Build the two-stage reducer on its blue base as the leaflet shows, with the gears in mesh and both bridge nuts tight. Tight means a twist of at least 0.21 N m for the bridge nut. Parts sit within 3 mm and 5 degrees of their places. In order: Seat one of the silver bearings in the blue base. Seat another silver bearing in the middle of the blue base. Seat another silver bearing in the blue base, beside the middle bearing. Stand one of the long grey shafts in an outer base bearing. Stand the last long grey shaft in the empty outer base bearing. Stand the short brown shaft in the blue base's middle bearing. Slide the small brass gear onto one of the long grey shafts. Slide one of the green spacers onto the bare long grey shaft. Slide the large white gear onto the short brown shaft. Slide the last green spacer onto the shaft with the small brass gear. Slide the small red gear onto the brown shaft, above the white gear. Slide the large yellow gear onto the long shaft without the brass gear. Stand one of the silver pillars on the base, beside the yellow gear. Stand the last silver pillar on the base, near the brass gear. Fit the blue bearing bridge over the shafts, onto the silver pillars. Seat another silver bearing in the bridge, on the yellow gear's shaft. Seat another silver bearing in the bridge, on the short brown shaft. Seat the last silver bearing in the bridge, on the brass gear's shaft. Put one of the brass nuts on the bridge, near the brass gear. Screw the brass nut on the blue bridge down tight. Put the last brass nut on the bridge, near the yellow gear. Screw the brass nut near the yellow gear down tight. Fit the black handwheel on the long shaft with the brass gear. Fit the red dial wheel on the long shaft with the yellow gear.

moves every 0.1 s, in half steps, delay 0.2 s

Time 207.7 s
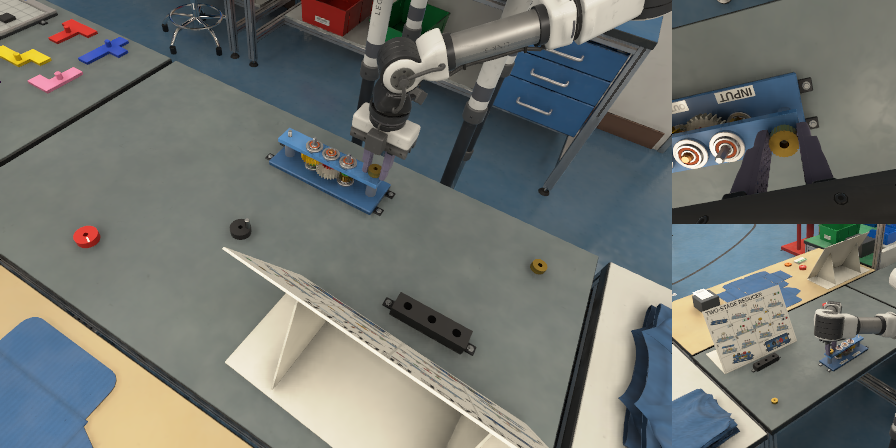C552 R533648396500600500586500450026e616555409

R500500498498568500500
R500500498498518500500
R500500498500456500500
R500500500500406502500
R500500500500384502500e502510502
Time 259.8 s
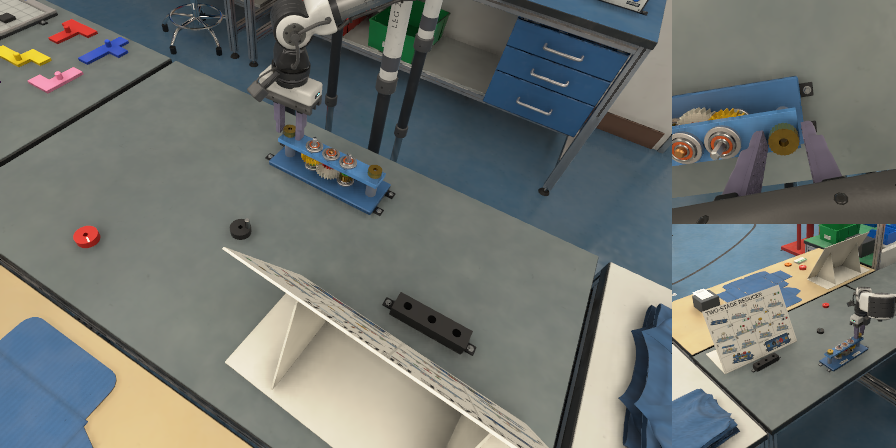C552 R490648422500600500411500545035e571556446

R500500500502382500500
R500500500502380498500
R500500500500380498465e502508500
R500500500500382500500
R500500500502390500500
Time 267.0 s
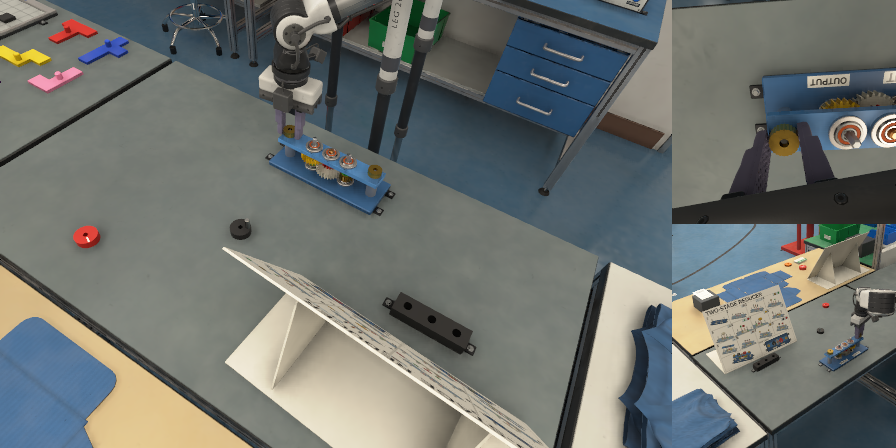C552 R490648422500600500593500464028e569552446

hold
hold
R500500500500502500510
R500500500500502500509
hold
hold
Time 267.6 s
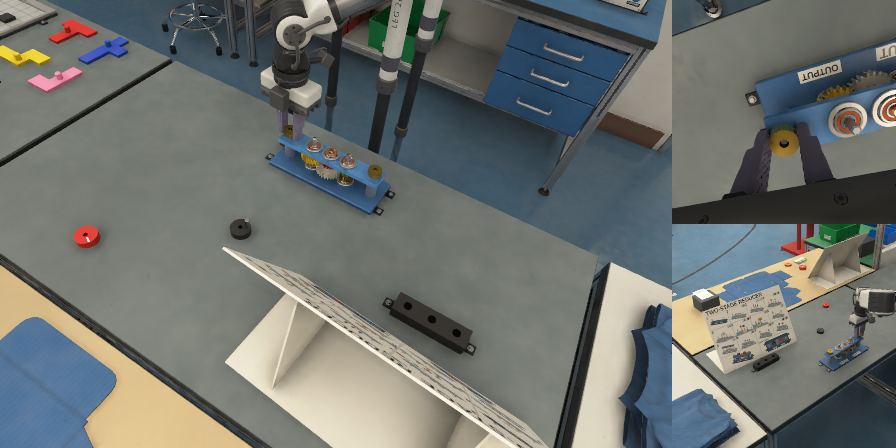C552 R490648422500600500583500443026e569552446

R500500500500492500500
R500500500500452500500
R500500500500408500500e502506502
R500500500502388500500
R500500500502394500465
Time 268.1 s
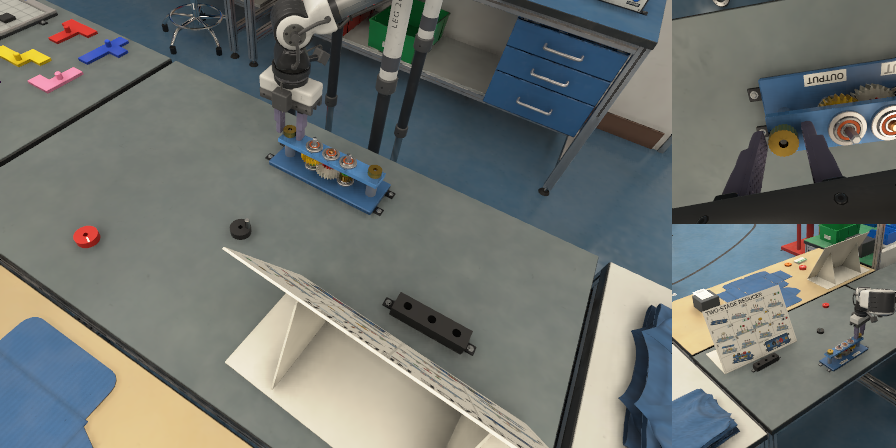C552 R491648422500600500594500465035e569552446

R500500500500432500500
R500500500
hold
hold
hold
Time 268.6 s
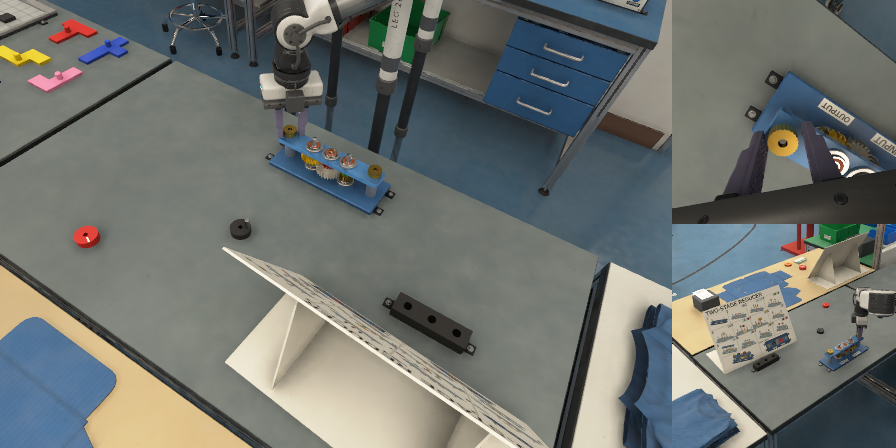C552 R490648422499600500596501526028e569553446

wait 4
R502500500500530500500
R502500500500562500500
R502500502500572500500
R502500502500568500500
R502500502500560500500
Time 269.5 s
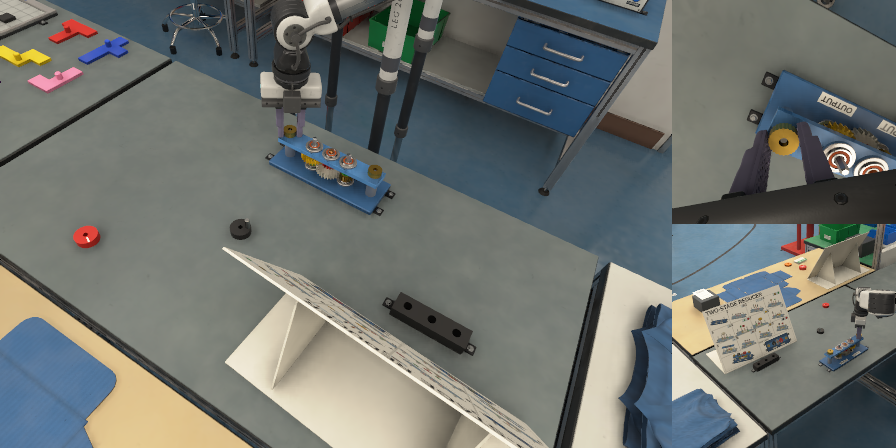C552 R490648422499600500599501512027e569553446

R502500500498552500500
R502500500498532498500
hold
hold
R502500500500518500500
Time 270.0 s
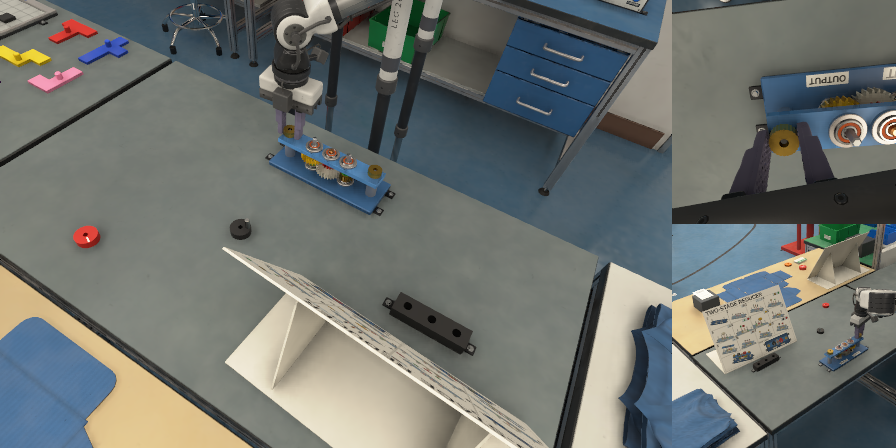C552 R490648422500600500591500459027e569552446

R502500500500534500500
R502500500500526500500
hold
hold
R500500500500512500500
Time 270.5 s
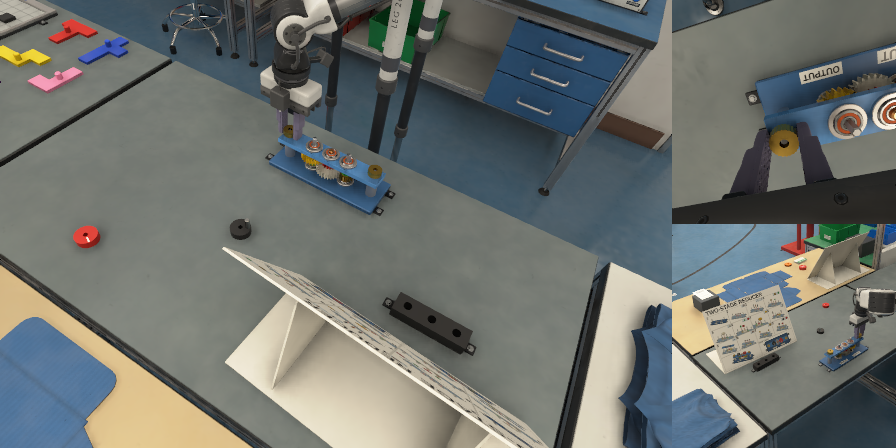C552 R490648422500600500584500446027e569552446

R500500500500520500500
R500500500500516500500
hold
hold
R500500500500502500512
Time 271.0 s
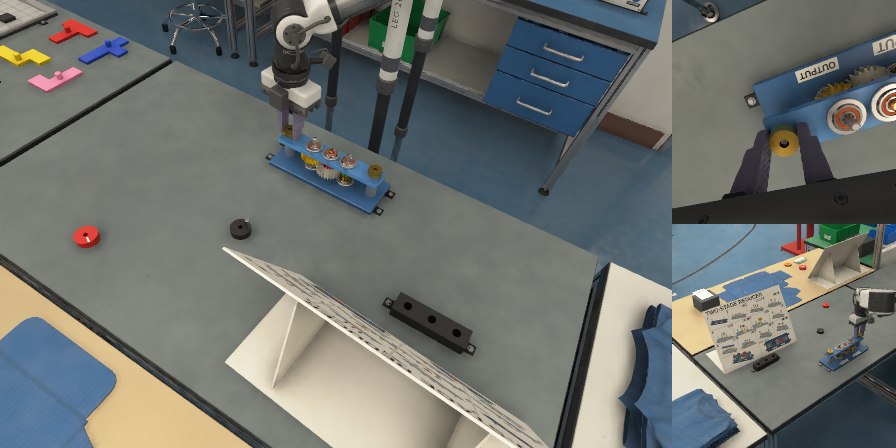C552 R490648422500600500579500438026e569552446

hold
hold
hold
R500498498
R500480498
R498464490500500500526
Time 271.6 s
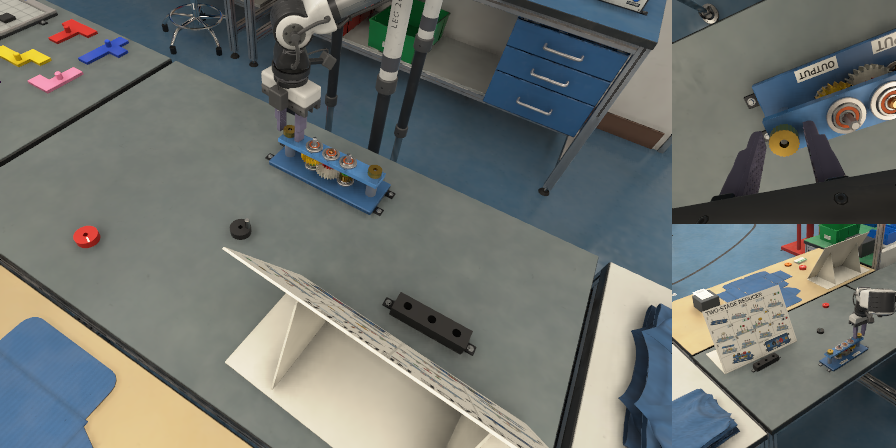C552 R490648422500600500578500438038e569552446

R484472456500492500500
R468490421500482500500
R460502404502472500500
R462510402500466500500
R462516404500462500500
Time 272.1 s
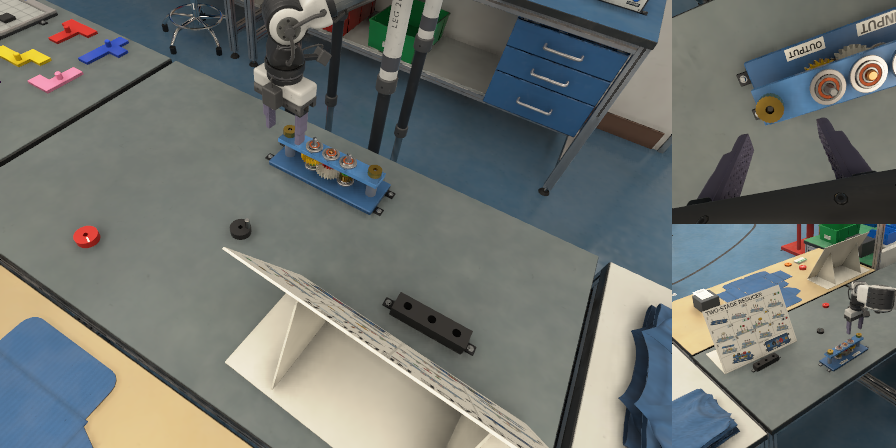C552 R487643413500600500582500443064e565551442

R464520403500460500500
R463526406500458500500
R463530406498460500500
R466534409498466500500
R469536417498470500500
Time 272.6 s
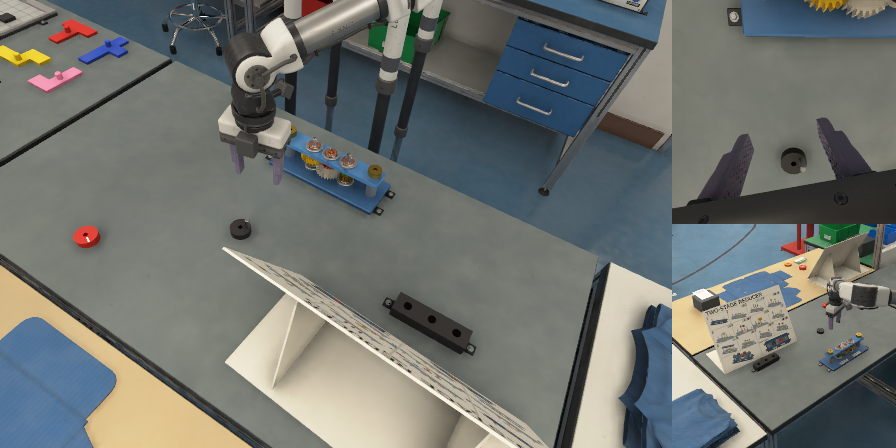C552 R477647387500600501597500475064e551558427

R480540445498480500500
R490538475498490500500
R498522492
R500508500
hold
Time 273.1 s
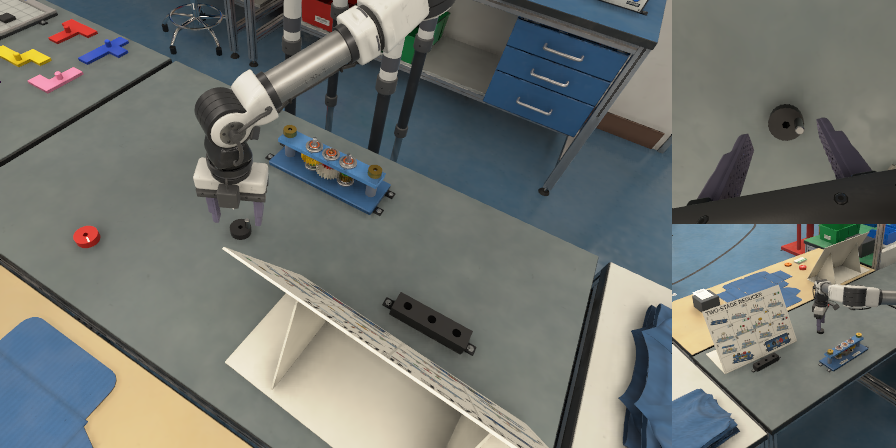C552 R470657369500600501600500498064e539567418

hold
R502510502500500498488
R505522503
R504526501
R502524500
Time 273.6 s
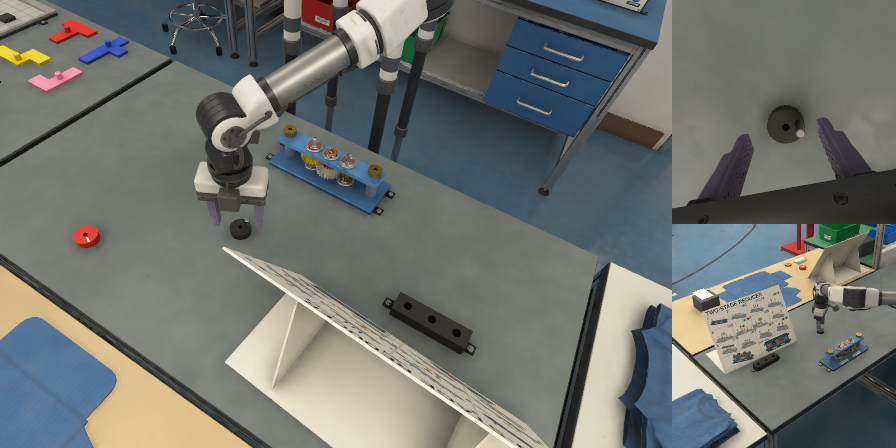C552 R470659369500600500600500498064e539568418

R500516500
R500508500
hold
hold
R500498500498500500460
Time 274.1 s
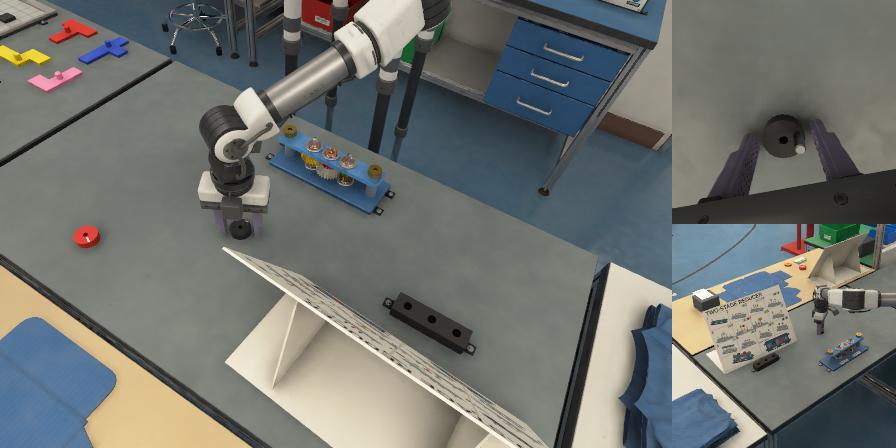C552 R471664370500600500600500498052e539571418

R500500500498500500460
R500500500500500500460
hold
R500500500500500500461
hold
